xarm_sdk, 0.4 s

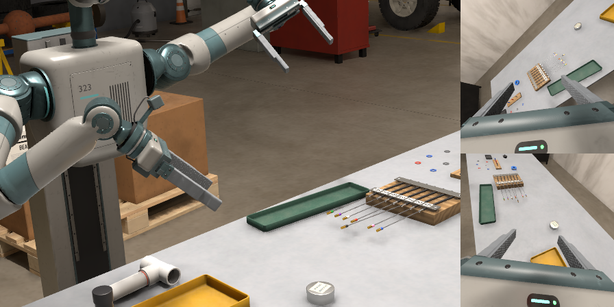R 675 -108 207, 40 62 -67, 86 -51 3, 113. L 449 417 377, 76 4 -65, -33 -84 -43, 128. Camera 1778 -960 747, -73 61 -31, 65 76 -6
right.set_servo_cartesian([674.8, -108.2, 207.2, 177.4, -47.6, 61.2])
right.set_gripper_position(750)
left.set_servo_cartesian([449.4, 416.6, 377.4, -146.8, -38.8, -43.4])
left.set_gripper_position(850)

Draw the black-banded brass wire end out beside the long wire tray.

right.set_servo_cartesian([688.4, -18.5, 185.1, 176.7, -40.4, 68.1])
right.set_gripper_position(565)
left.set_servo_cartesian([450.4, 417.2, 377.0, -146.8, -38.8, -43.4])
